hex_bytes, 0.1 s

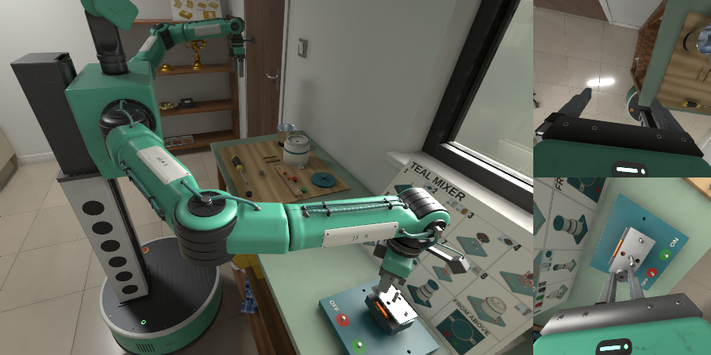R 281 525 358, -1 100 0, -52 0 -85, 22. L -138 333 1442, 0 100 0, 35 0 -94, 110. Base. Camera 647, 1 57 82, 100 -3 0

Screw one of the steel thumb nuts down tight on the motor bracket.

7FF8008007FE80B8D9D3A800800800800800800000800800800
